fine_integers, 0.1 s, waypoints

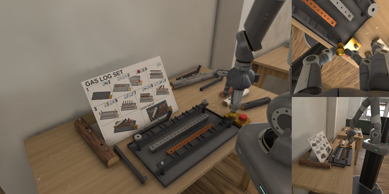R 45 -339 132, 1 0 -100, -34 -94 0, 23, tips 0 -25 175, 30 99 175, 0 22 178, -30 96 176. Base. Camera 425 351 644, -1 -84 -54, -100 5 -6
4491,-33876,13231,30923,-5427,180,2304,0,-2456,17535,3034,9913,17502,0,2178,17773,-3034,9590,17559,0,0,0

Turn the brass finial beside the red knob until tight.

4471,-33803,13316,27896,-14384,60,851,0,-1072,17059,3034,9891,17516,0,-132,16897,-3034,9476,17598,13,0,-10
